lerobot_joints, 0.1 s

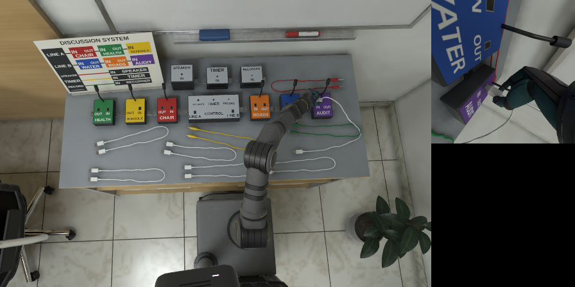R joints 1 52 -31 89 57 -17 -93, 573 -336 72, -5 -86 -51, 100 -3 -5, 5, tips 13 27 104, 13 52 105, 5 37 55. Torso joints 474. Base. Camera 113 136 1280, 23 -2 -97, -4 -100 2
{"j1.pos": 0.6, "j2.pos": 52.4, "j3.pos": -30.6, "j4.pos": 88.7, "j5.pos": 57.3, "j6.pos": -16.9, "j7.pos": -93.0, "grip.pos": 6, "thumb_x.pos": 13.5, "thumb_y.pos": 26.6, "thumb_z.pos": 104.0, "index_x.pos": 13.1, "index_y.pos": 51.7, "index_z.pos": 105.0, "middle_x.pos": 5.2, "middle_y.pos": 37.1, "middle_z.pos": 55.2, "t1.pos": 473.9, "forward.pos": 0.0, "left.pos": 0.0, "turn_left.pos": 0.0}

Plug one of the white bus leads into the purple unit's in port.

{"j1.pos": 0.9, "j2.pos": 52.8, "j3.pos": -30.4, "j4.pos": 88.3, "j5.pos": 57.0, "j6.pos": -16.9, "j7.pos": -92.7, "grip.pos": 0, "thumb_x.pos": 13.7, "thumb_y.pos": 31.1, "thumb_z.pos": 102.9, "index_x.pos": 13.7, "index_y.pos": 46.8, "index_z.pos": 103.3, "middle_x.pos": 5.2, "middle_y.pos": 37.1, "middle_z.pos": 55.0, "t1.pos": 473.8, "forward.pos": 0.0, "left.pos": 0.2, "turn_left.pos": 0.0}
